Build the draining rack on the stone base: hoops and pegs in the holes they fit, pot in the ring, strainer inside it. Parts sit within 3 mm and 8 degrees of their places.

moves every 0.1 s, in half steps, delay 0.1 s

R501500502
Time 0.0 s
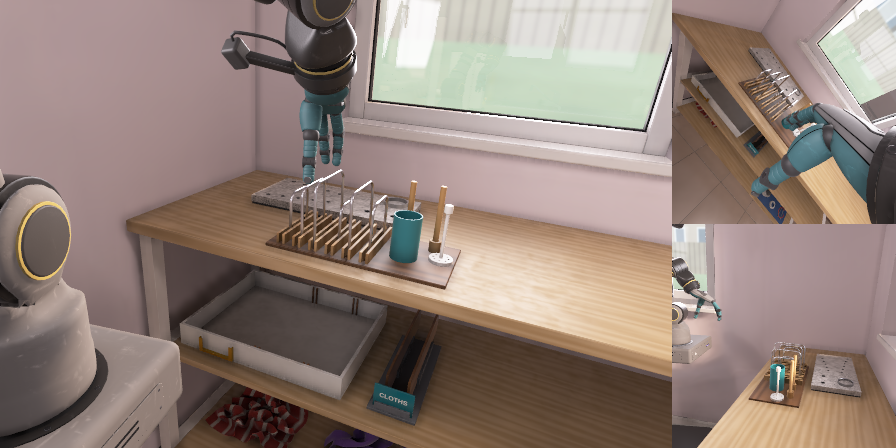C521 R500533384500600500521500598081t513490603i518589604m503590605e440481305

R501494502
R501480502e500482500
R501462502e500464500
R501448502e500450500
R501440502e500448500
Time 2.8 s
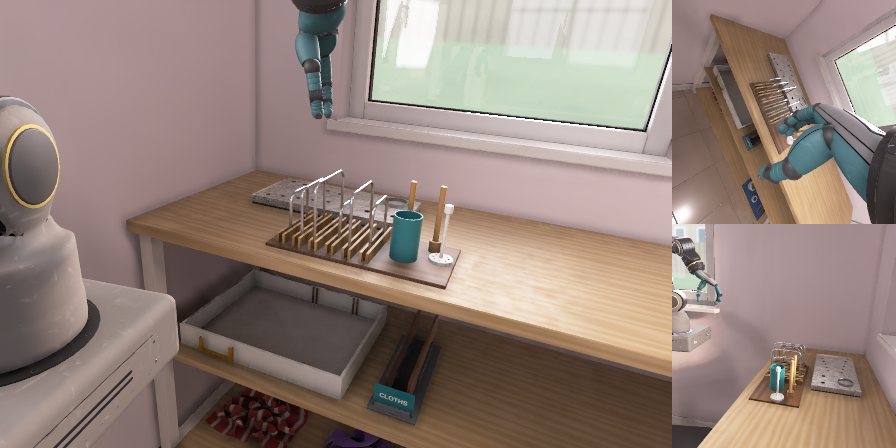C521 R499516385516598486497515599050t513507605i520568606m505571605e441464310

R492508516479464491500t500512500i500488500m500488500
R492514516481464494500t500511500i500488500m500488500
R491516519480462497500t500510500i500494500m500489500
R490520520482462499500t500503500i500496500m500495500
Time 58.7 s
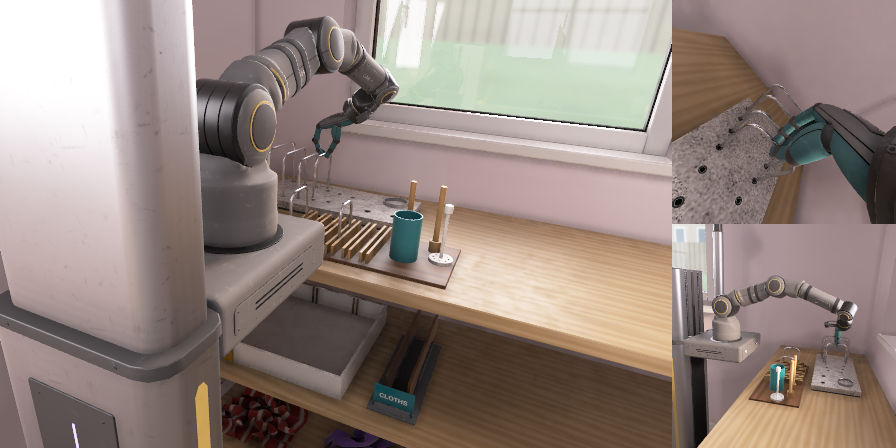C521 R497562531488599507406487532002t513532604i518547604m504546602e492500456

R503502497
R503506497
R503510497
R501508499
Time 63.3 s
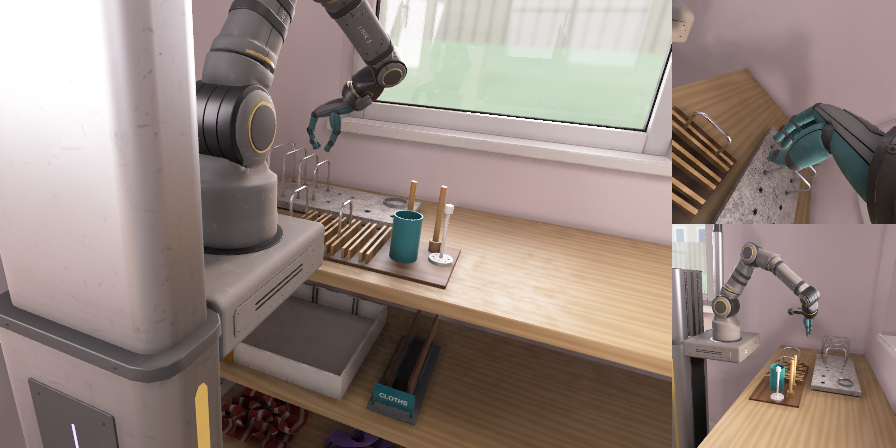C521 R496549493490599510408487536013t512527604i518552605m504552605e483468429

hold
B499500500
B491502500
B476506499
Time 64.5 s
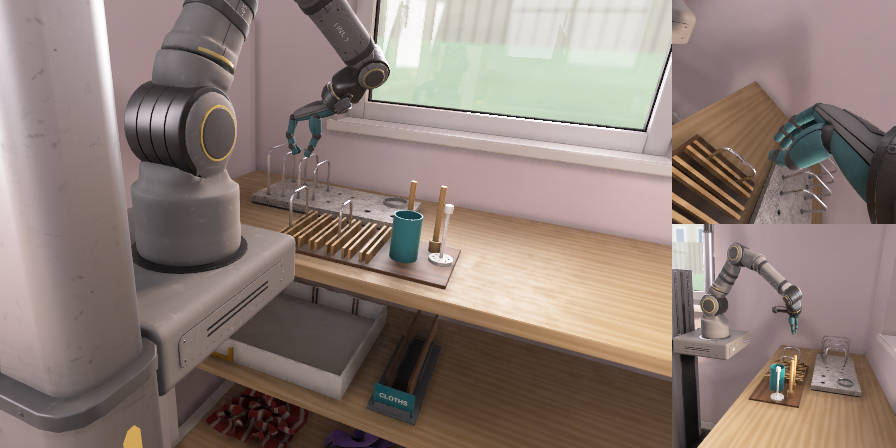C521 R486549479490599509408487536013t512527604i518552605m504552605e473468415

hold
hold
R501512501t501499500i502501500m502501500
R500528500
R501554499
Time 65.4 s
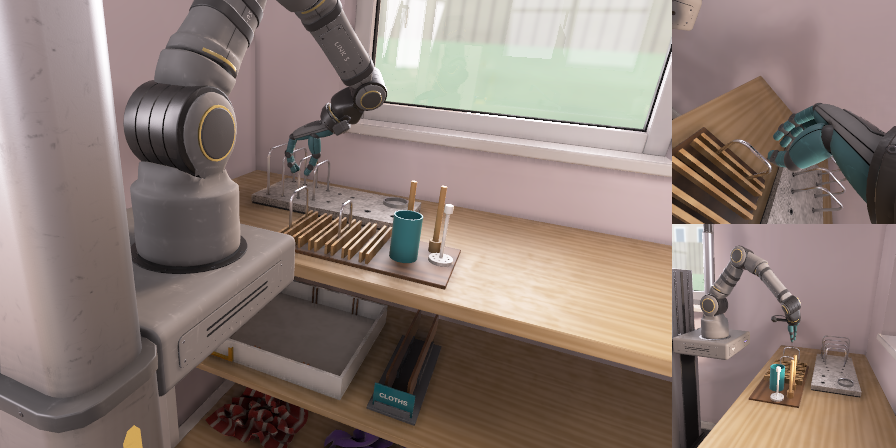C521 R487563478490599509408487537015t513525604i520553605m506553605e477473421

R500540500
R501520499
hold
hold
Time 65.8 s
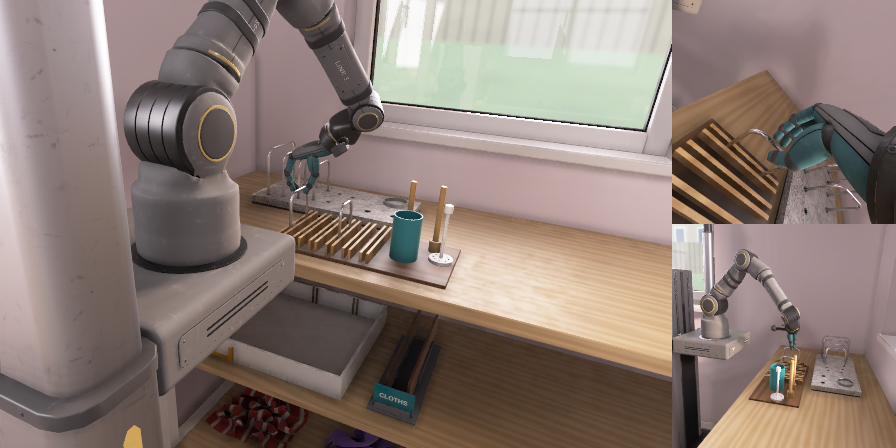C521 R486570478490599509408487537015t513525604i520553605m506553605e478475423

R501500501
hold
Rt500501501i499498500m499498500
Rt500504500i499496499m499496498
hold
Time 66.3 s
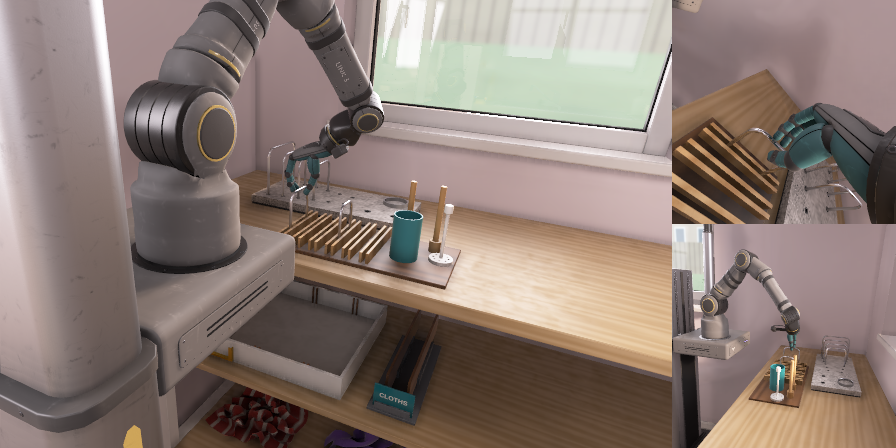C521 R487570478490599509408487537013t513526605i519551605m505551605e478475423

Rt500506499i499496499m499496498
Rt500506499i499496499m499496498
Rt501506499i499496499
Rt501506499i499496499m500496498
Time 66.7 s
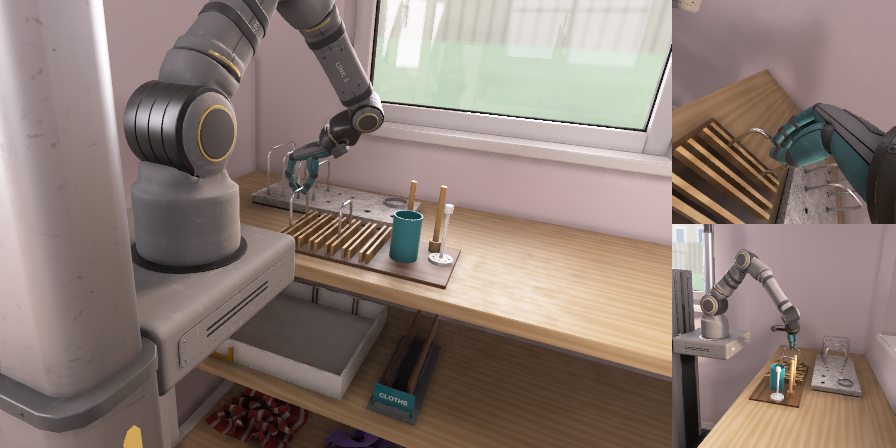C521 R487570478490599509408487537004t513531604i518547604m504547603e478475423

Rt501507498i499496498
Rm500496498
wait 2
R500486500i500497499
R500472500
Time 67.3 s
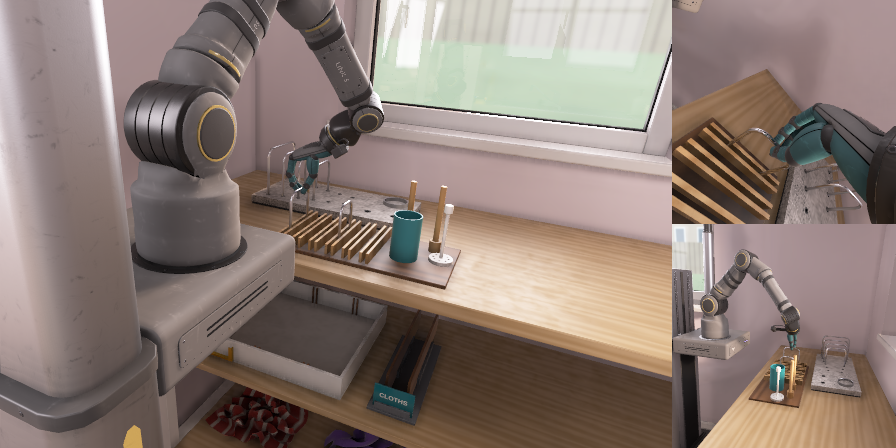C521 R487569478490599509408487537002t513532604i518546603m503546602e478474423

R501454499
R501438499
R501414499
R500396500
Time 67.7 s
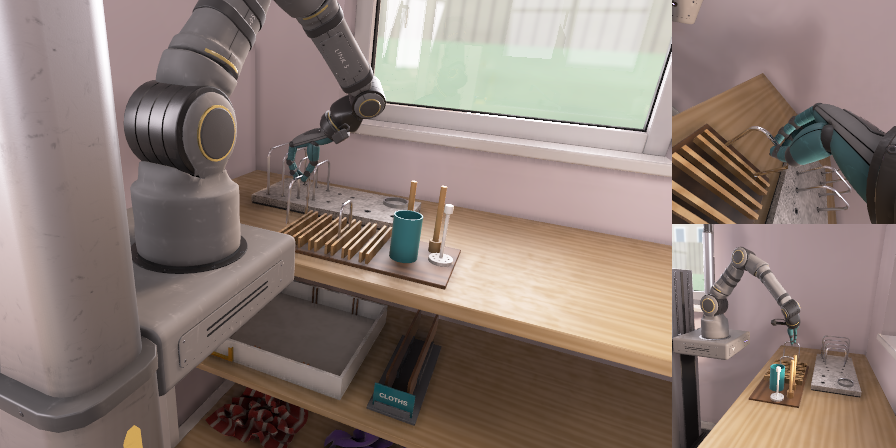C521 R487559478490599510408487537002t513532604i518547604m503546602e476470418

R501382499
R500380503
R500386520
R498400542
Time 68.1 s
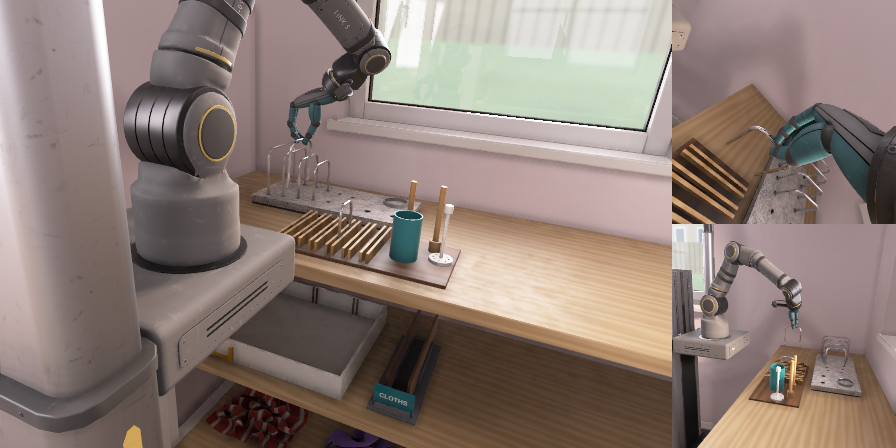C521 R486538479491599510408488537002t514532604i518547604m503546602e472466411

R494434575501500501500
R491466602
R490490618e514552580
R490500620503500500500
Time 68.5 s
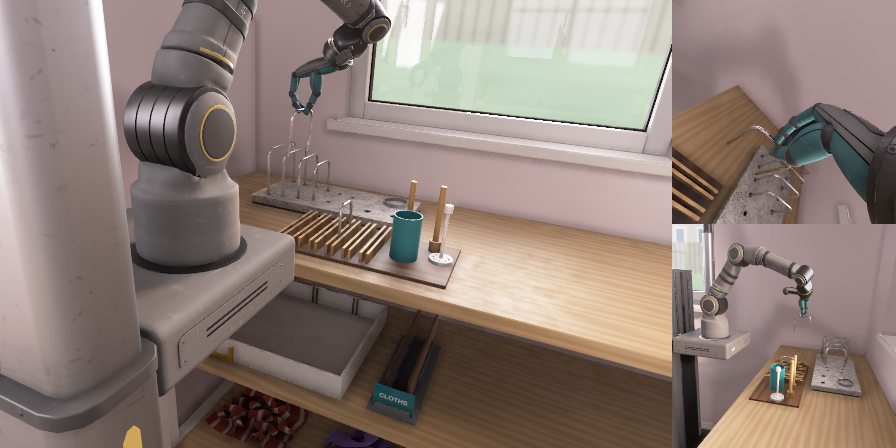C521 R485530495490599510408487537002t514532604i518547604m503546602e474471420

R489504609
R492504592
R496502568
R498502548
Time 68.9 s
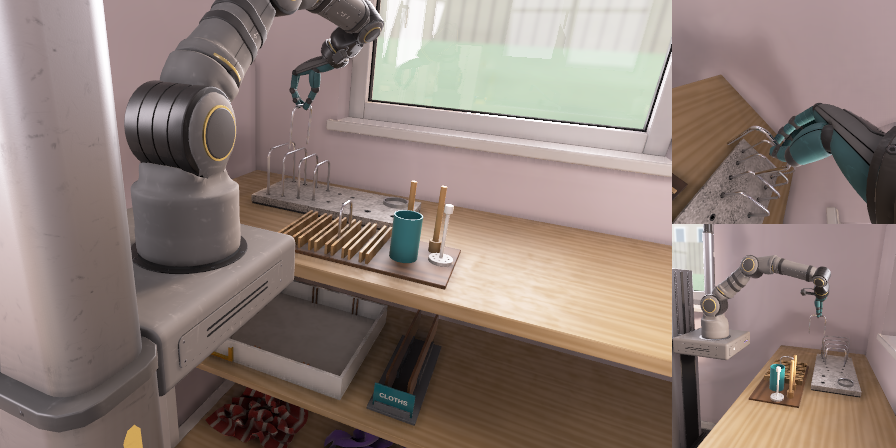C521 R484530512490599510408487537002t514532604i518547604m503546602e476482432

R499500527
hold
hold
hold
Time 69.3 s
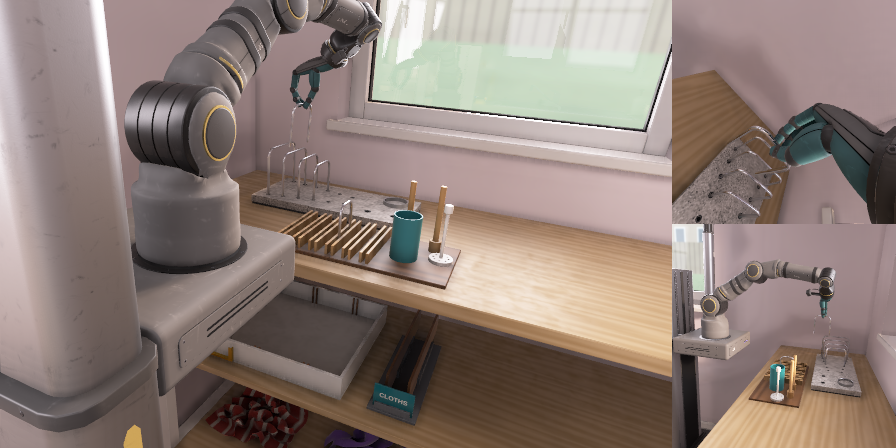C521 R483530515490599511408487537002t514532604i518547604m503546602e477485434

B501499500
B507494500
B519484499
R507502501501500501500 B530475498
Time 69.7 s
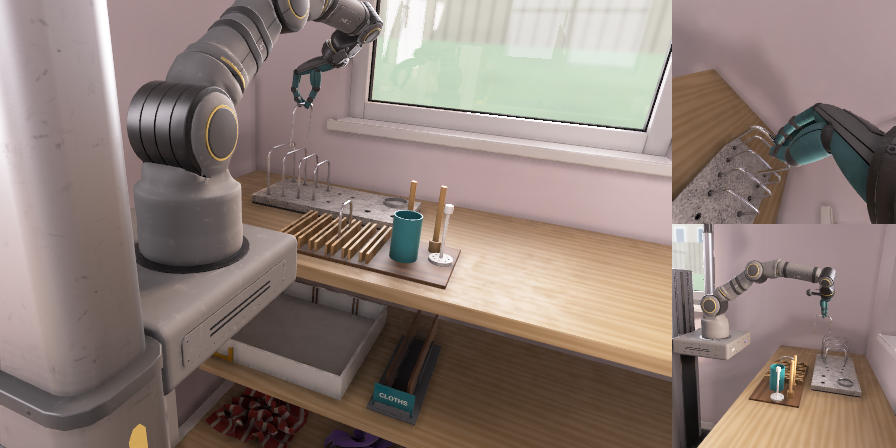C521 R486530517491599511408487537002t514532604i518547604m503546602e482485436

B535471498
B533473499
B524480499
B511490500
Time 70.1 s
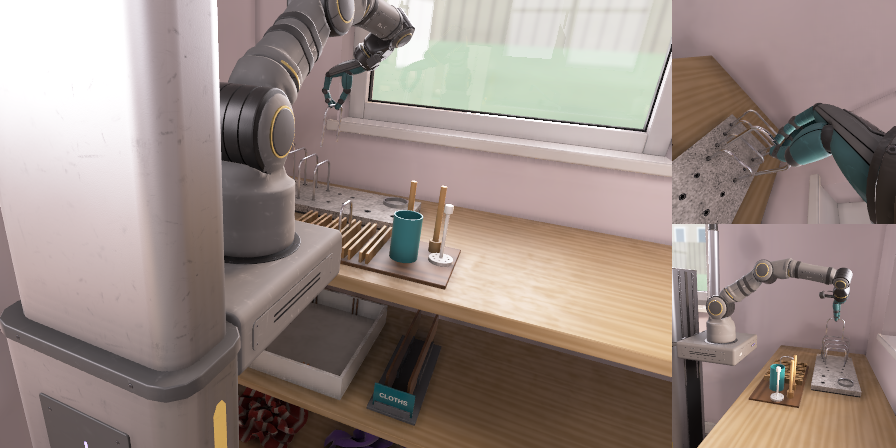C521 R504531526490599511408486537002t514532604i518547604m503546602e497485444

hold
hold
hold
hold
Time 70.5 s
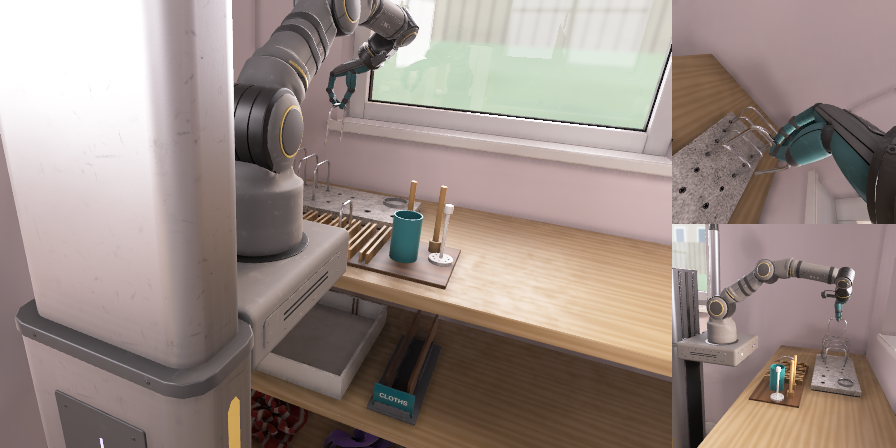C521 R504530526490599512408486537002t514532604i518547604m503546602e498485444

hold
hold
R501512501500496497500
R502530504498492493500
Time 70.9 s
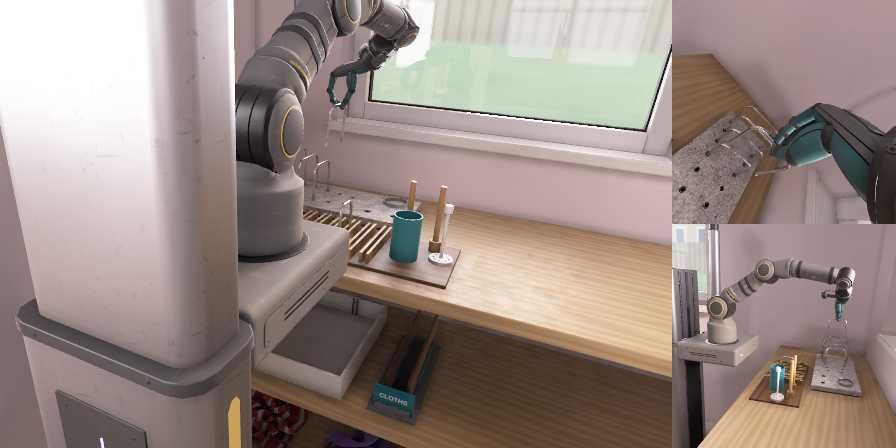C521 R504531526490599512408487537002t514532604i518547604m503546602e498485444

R503560508495486487500
R504584510495482485500
R506604508495484487500
R503612506497490492500
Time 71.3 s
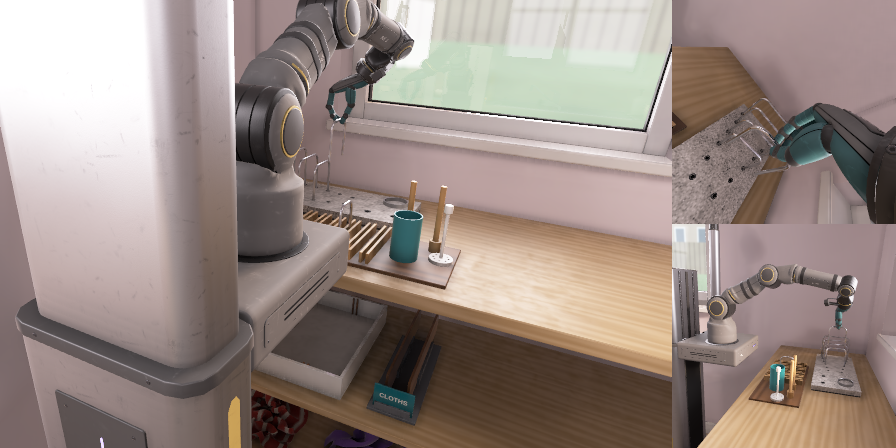C521 R505544527497600508404495528002t514532604i518547604m503546602e498491449

R501604501
R500590500500498497500
R501568499
R501546499
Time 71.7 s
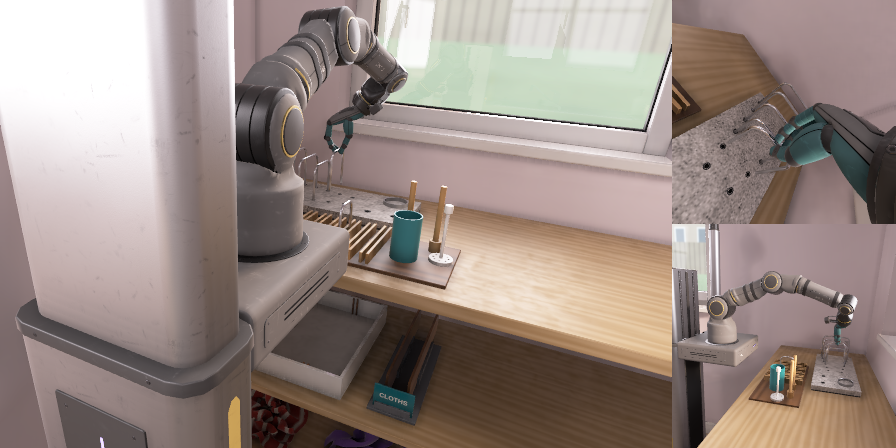C521 R505561528499600508404497526002t514532604i518547604m503546602e499497452

R501524499
hold
hold
hold
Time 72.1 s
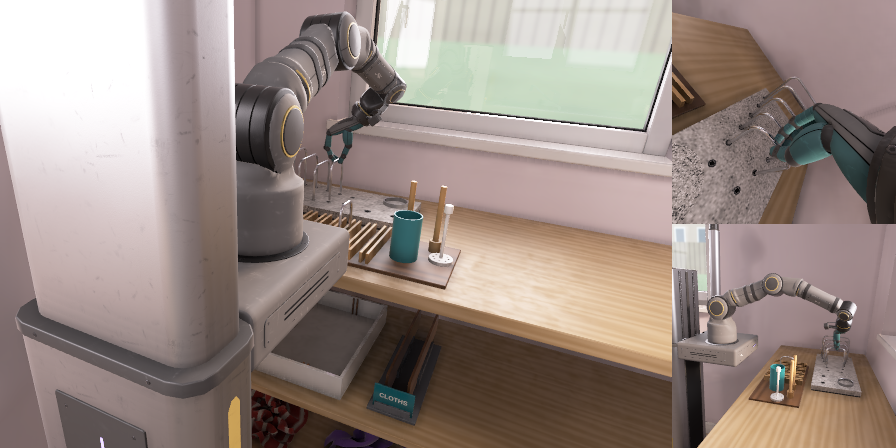C521 R505564527499600508404497526002t514532604i518547604m503546602e499498452

R499500501
R499504501500502500500
R499508501
R500512500
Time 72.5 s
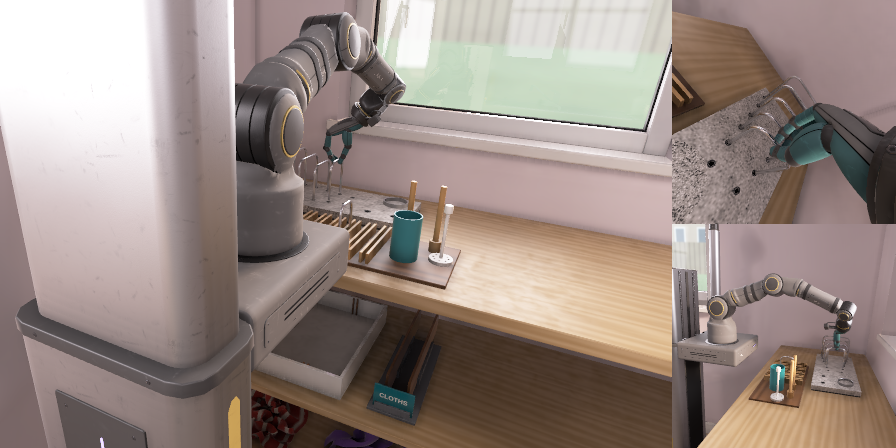C521 R505565528499600508404497527002t514532604i518547604m503546602e499498452

hold
R500504500
hold
hold
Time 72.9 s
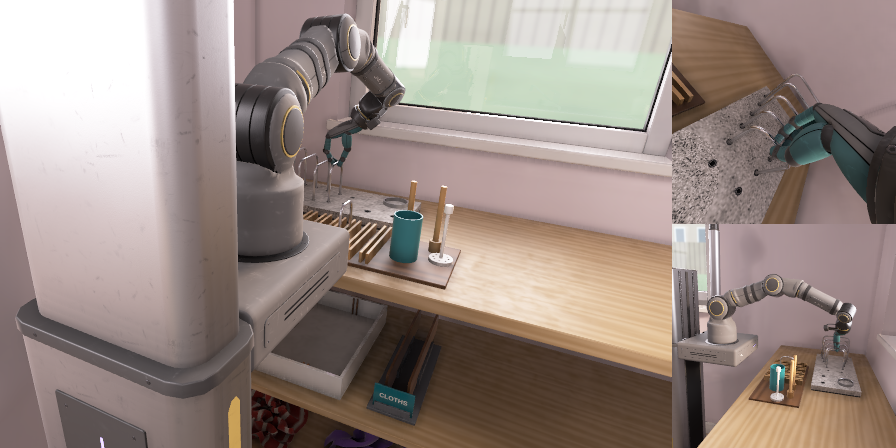C521 R505566528499600508404497527002t514532604i518547604m503546602e499498452

hold
R501502499500500503500
R501504499503498506500
R503508500503496508500
R501508501504496510500
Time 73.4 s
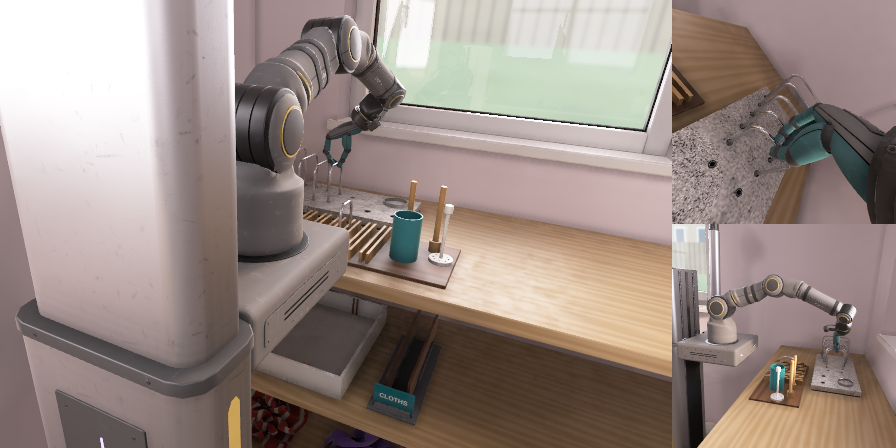C521 R505567528497600509404495526002t514532604i518547604m503546602e500499453

R501510501504496510500
R501512499503494508500
R501512499
R500512500500494503500
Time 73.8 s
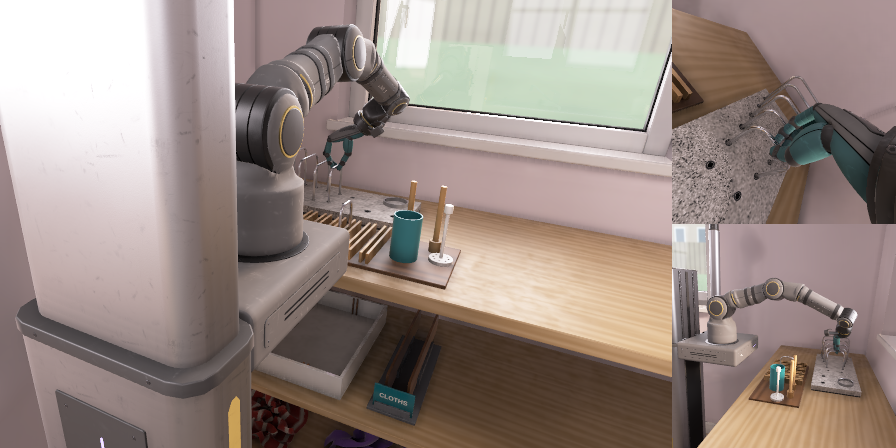C521 R505569528491599510403489523002t514532604i518547604m503546602e502503453

hold
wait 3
Rt500498500i499502500m500502500
Rt500499499
hold
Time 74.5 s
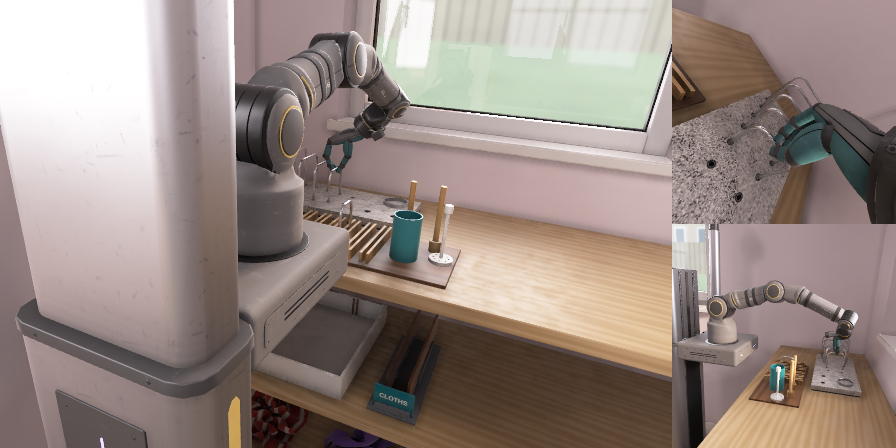C521 R504570528491599510403489521003t514531604i518548604m503546602e502504454

Rt501499499i500502500m500502500
R501500499t501497500m500502500
Rt499497501i501502500m500502500
Rm500504502
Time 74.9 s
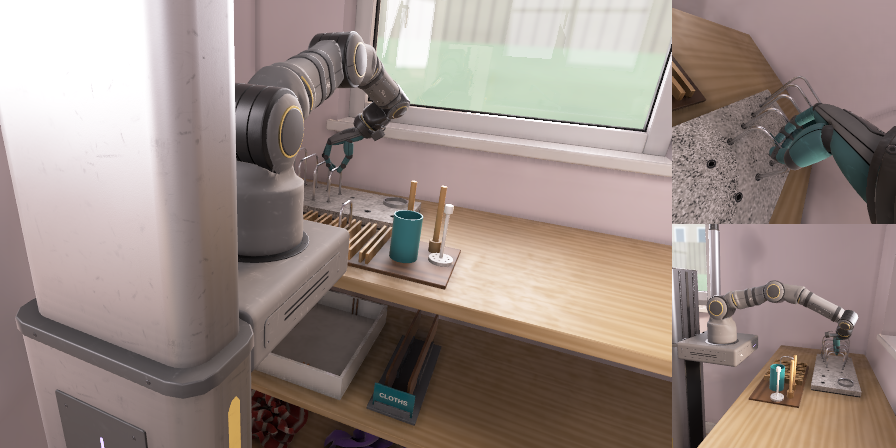C521 R504570528491599510403489521007t514529603i517550604m503549602e502504454

Rt498498501i500502501m500502502
Ri500500501m500501501
Rm500500501
hold
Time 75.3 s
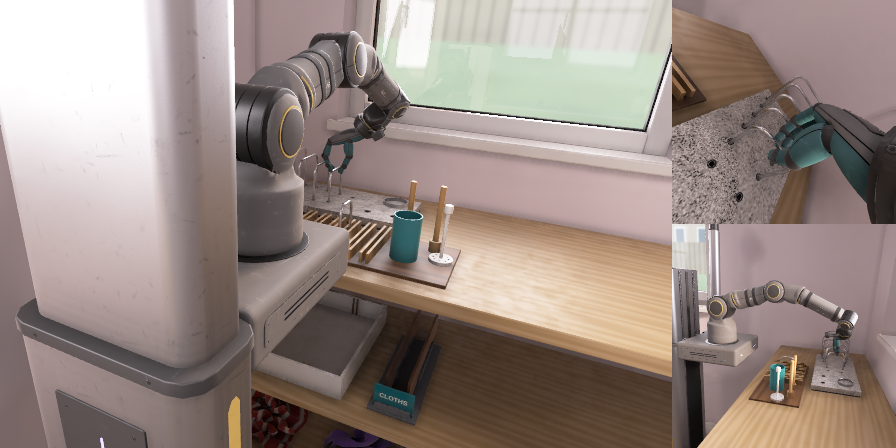C521 R505570528491599510403489521012t512527605i518551605m503551603e502504454

Ri500501501
Rm500501501
R501496499
R501482499
R500464500
R500436500
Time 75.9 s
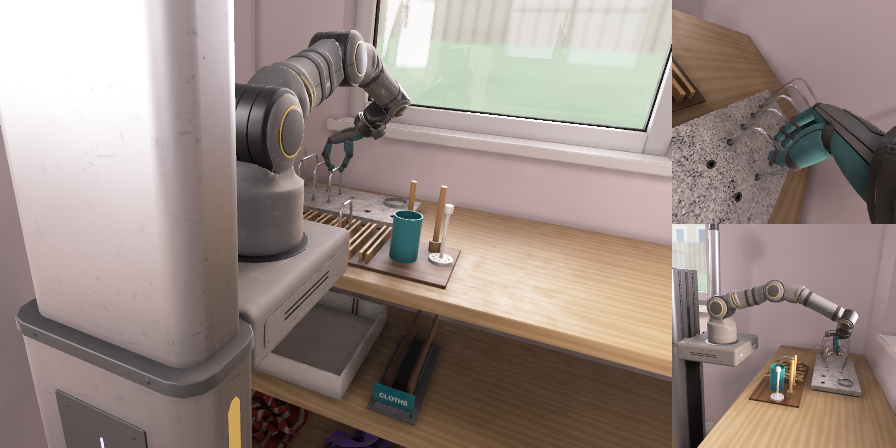C521 R505568528491599510403489521013t512527605i518552606m503552605e502503453

R501414496
R505408472500504500500e484432474
R508420442499506501500
R512446409499510501500
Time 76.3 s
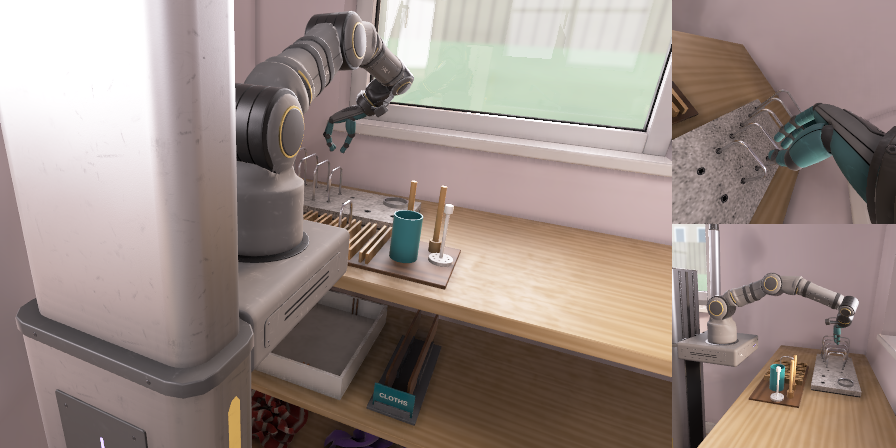C521 R505553524491599510403489523013t512527605i518552606m503552605e500492449

R516472388497512503500
R517488375497514503500
R518496374497514503500
R516496385497514503500
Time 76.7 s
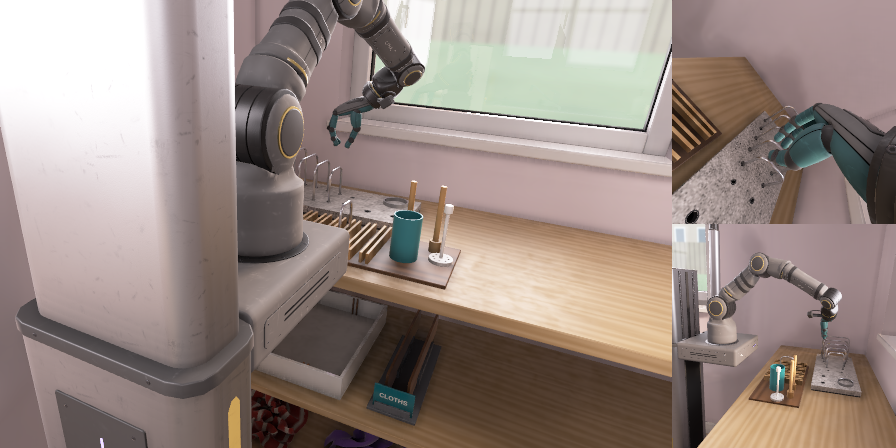C521 R508550504491599511406488531013t512527605i518552606m503552605e497475435

R513498402497512503500
R510498426
R507500449497504500500
R504500473497502500500
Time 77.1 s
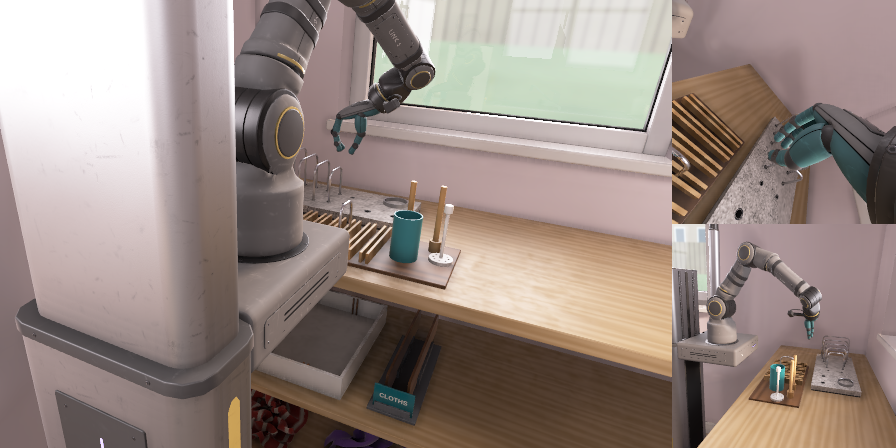C521 R510549489490599511408487537013t512527605i518552606m503552605e495469426

hold
hold
hold
B499499500
B491495500
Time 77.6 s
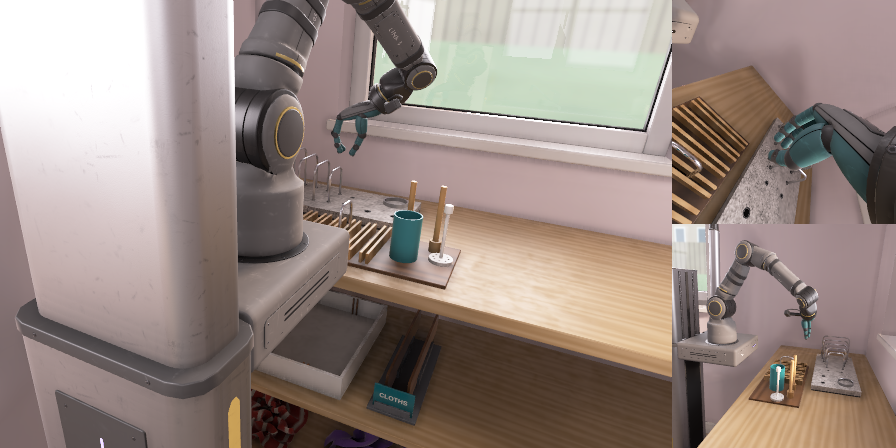C521 R510549488490599510408487537013t512527605i518552606m503552605e495468425

B478489501
B467483502
B462480502
B466482502
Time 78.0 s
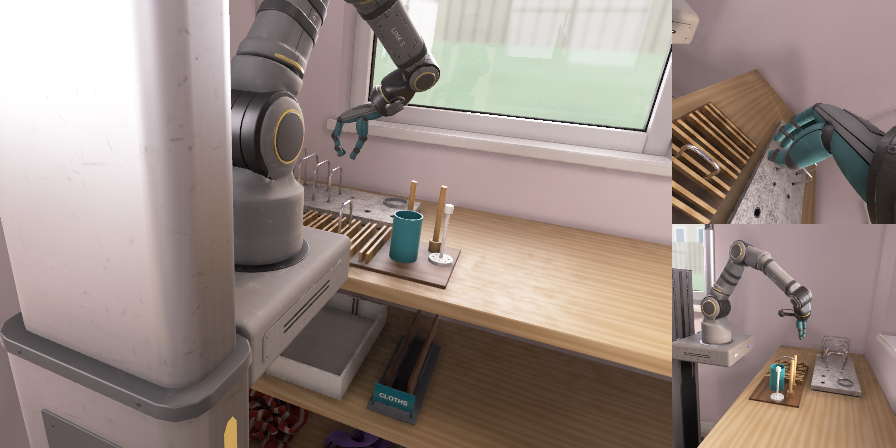C521 R510549477490599509408487537013t512527605i518552606m503552605e496468411

B477488501
hold
hold
hold
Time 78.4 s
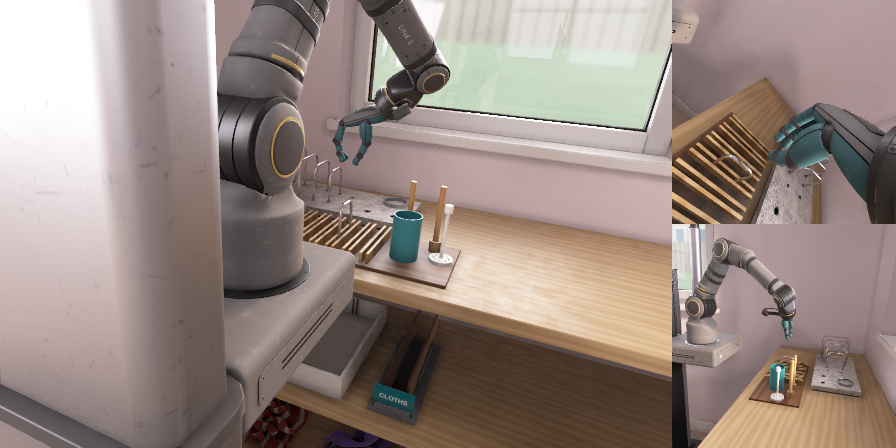C521 R511549467490599510408487537013t512527605i518552606m503552605e497468405

hold
hold
hold
hold
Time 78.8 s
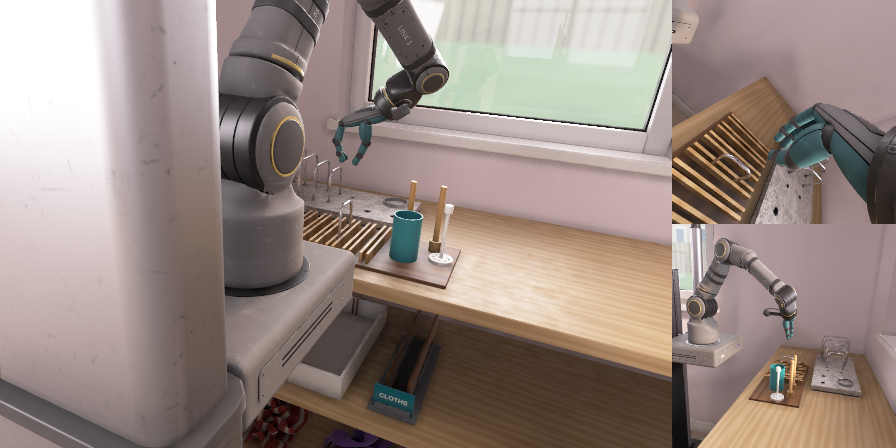C521 R511549468490599510408487537013t512527605i518552606m503552605e497468405

R501514501t500499500i502501500m502501501
R501532501
R503560503m502501500
R504582501
R504590501
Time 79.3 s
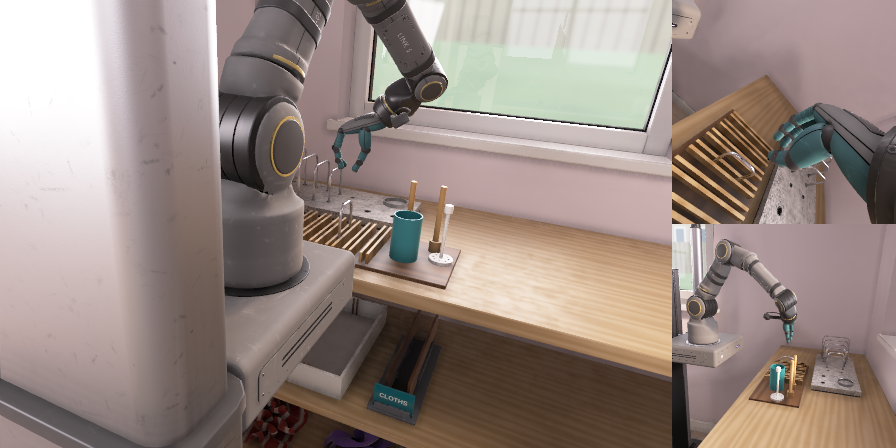C521 R511556468490599509408487537015t512526605i520553606m505553605e499471408

R503584500
R501564501
R500544500
R500524500
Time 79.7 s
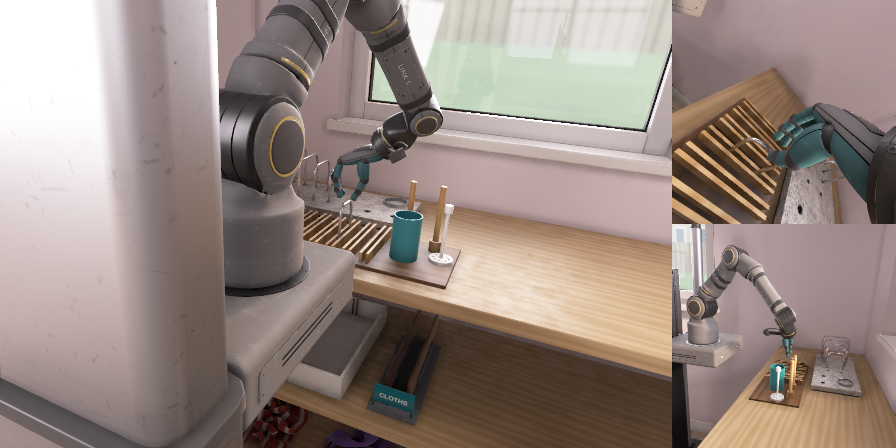C521 R511570468490599509408487537015t512526605i520553606m506553605e503476413

hold
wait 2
Rt500502500i499498500m499498500
Rt501505499i499496499m499496498
hold
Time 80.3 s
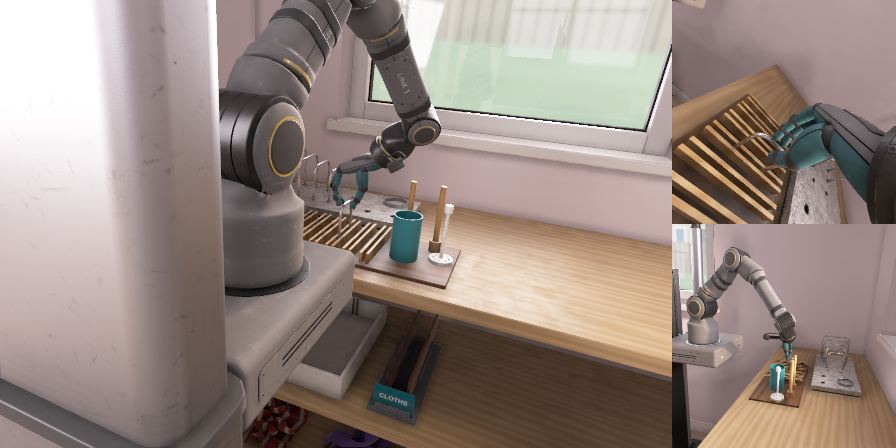C521 R511572468490599510408487537014t512526605i519553606m505552605e503477414

Rt501505499i499496499m499496498
Rt501504499i499496498m499496498
Rt501504499i499496498
Rt500504499i500496498m500496498
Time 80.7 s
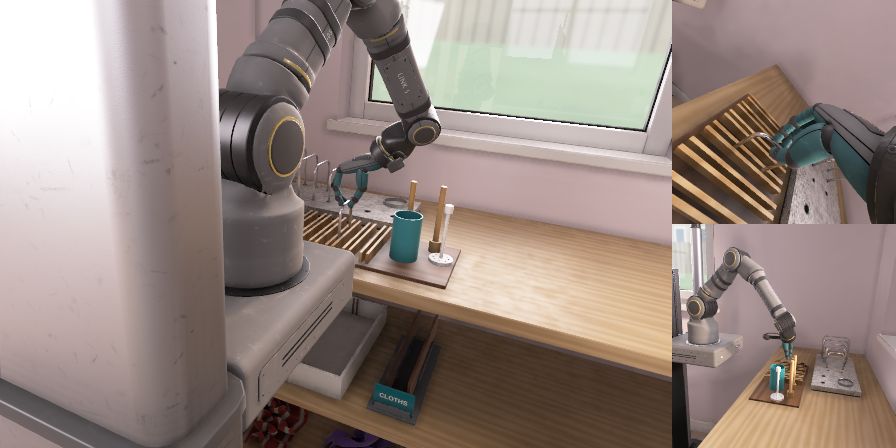C521 R511572468490599510408487537004t513531604i518548604m504548603e503476414

Rt500503500i500496499m500496498
Ri500496499
hold
Rt500504499
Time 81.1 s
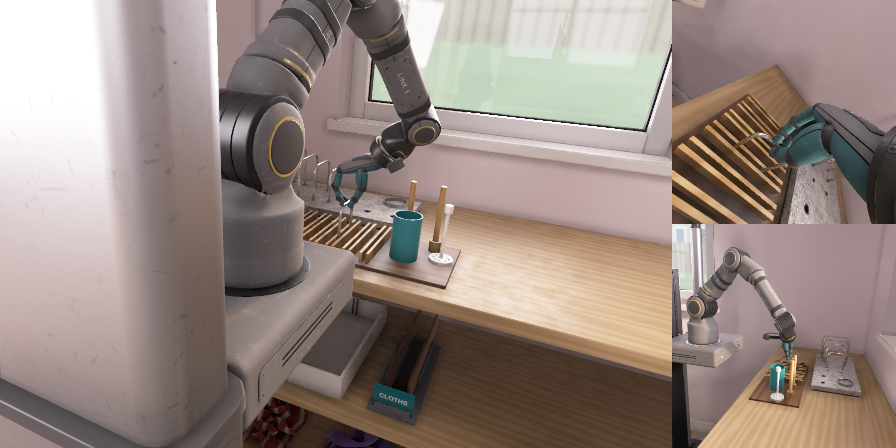C521 R511572468490599509408487537003t513530604i518546603m504546602e503477414

Rt500505499m500499499
hold
R501498499
R501488499
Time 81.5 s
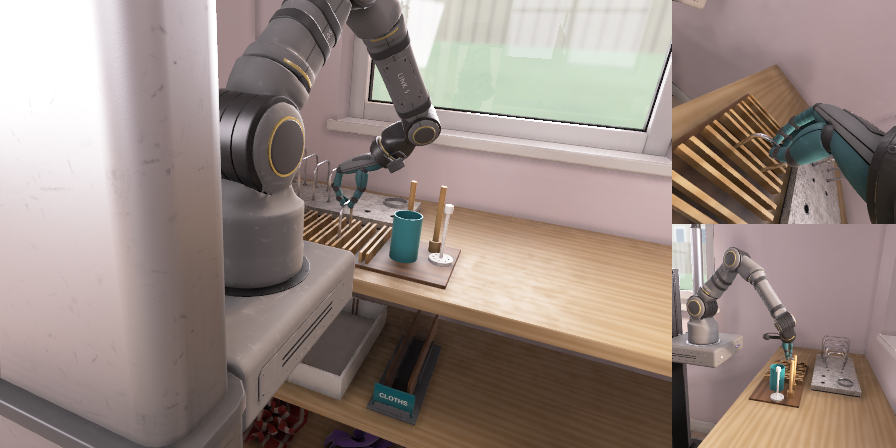C521 R511572468490599510408487537003t513531605i518546604m504546601e503476414

R500474500
R500456500
R501438501
R503416500
